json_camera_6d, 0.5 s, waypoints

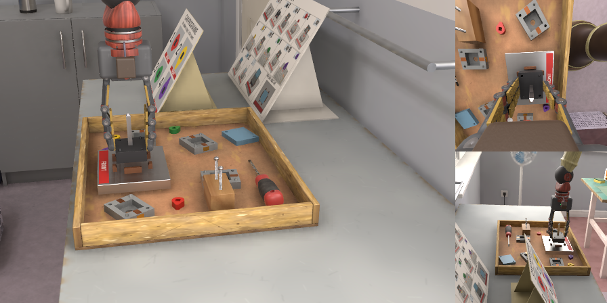R -182 -25 1101, -1 92 39, -98 7 -17, 55. Base. Camera 494, 0 -92 -40
{"arm": {"position": [-0.182, -0.025, 1.101], "rotation": [0.184, 0.389, -0.903, -0.983, 0.068, -0.172], "gripper": 0.055}, "base": [0.000, 0.000, 0.000]}

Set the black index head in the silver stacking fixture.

{"arm": {"position": [-0.181, -0.010, 1.107], "rotation": [0.182, 0.388, -0.904, -0.983, 0.066, -0.170], "gripper": 0.047}, "base": [0.000, 0.000, 0.000]}
